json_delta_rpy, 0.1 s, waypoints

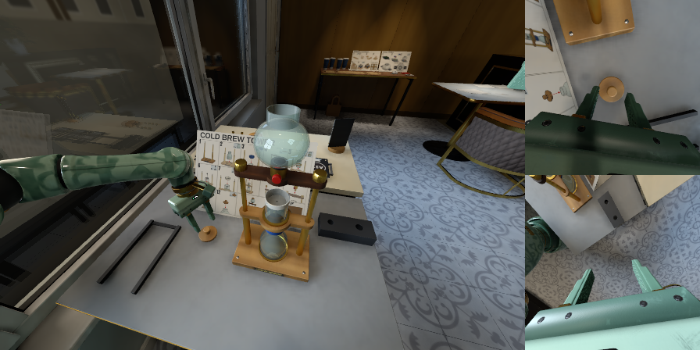R 569 -254 480, -2 -1 -100, 96 -27 -1, 68. L 470 300 73, -9 -24 -97, -93 36 0, 46. Base. Head 17 39. Camera 205 26 535, 74 23 -63, 30 -95 0

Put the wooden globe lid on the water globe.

{"right": {"position": {"x": 0.1, "y": 0.0, "z": -0.1}, "rotation": {"roll": -0.1, "pitch": 0.0, "yaw": 0.0}}, "left": {"position": {"x": -2.1, "y": -1.9, "z": -19.5}, "rotation": {"roll": 0.4, "pitch": 0.0, "yaw": -0.8}}, "head": {"pan": 0.0, "tilt": 0.1}}
